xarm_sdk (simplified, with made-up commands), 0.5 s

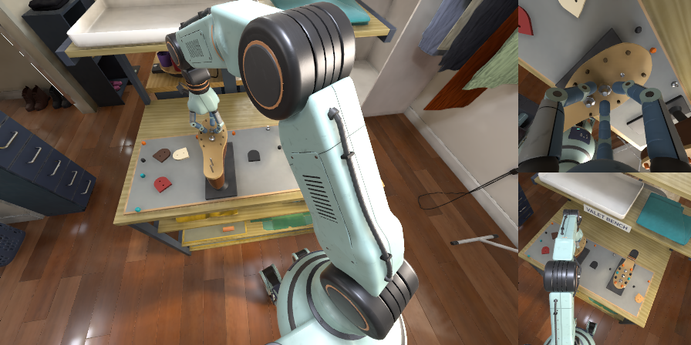R 550 134 195, 1 0 -100, 5 -100 0, 28, tips 0 -22 147, 19 11 146, -19 11 146. Base. Camera 37 181 661, 49 -22 -84, -41 -91 0
arm.set_servo_cartesian([549.6, 133.8, 194.9, 179.8, -0.5, 2.7])
arm.set_gripper_position(167)
arm.move_thumb(0.0, -22.3, 146.8)
arm.move_index(18.8, 10.8, 146.5)
arm.move_middle(-18.8, 11.2, 146.5)
base.move(0.0, 0.0, 0.0)

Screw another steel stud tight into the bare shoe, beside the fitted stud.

arm.set_servo_cartesian([549.6, 133.8, 189.1, 179.4, -0.2, 42.8])
arm.set_gripper_position(172)
arm.move_thumb(0.0, -22.2, 147.0)
arm.move_index(18.9, 11.0, 146.4)
arm.move_middle(-18.7, 11.6, 146.6)
base.move(0.0, 0.2, 0.0)
